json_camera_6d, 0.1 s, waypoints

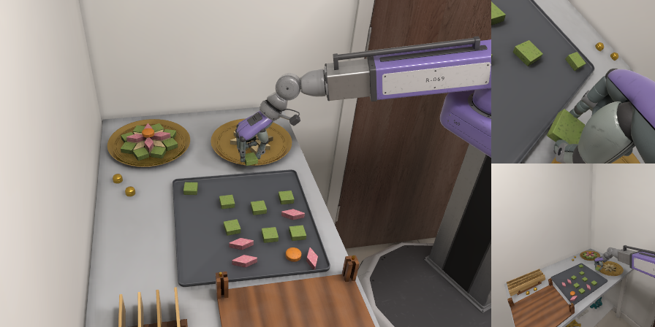R 14 -20 1444, -1 79 61, -94 19 -27, 12, tips 15 25 122, 15 71 123, 7 33 79, -8 30 71, -16 30 62. Camera 1753, 2 -79 -61
{"arm": {"position": [0.014, -0.020, 1.444], "rotation": [0.334, 0.582, -0.742, -0.943, 0.194, -0.271], "gripper": 0.012, "thumb": [0.015, 0.025, 0.122], "index": [0.015, 0.071, 0.123], "middle": [0.007, 0.033, 0.079], "ring": [-0.008, 0.030, 0.071], "little": [-0.016, 0.030, 0.062]}}

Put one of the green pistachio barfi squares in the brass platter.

{"arm": {"position": [0.004, -0.038, 1.469], "rotation": [0.417, 0.563, -0.713, -0.909, 0.247, -0.337], "gripper": 0.000, "thumb": [0.016, 0.035, 0.119], "index": [0.016, 0.061, 0.121], "middle": [0.007, 0.032, 0.076], "ring": [-0.008, 0.029, 0.068], "little": [-0.016, 0.030, 0.060]}}
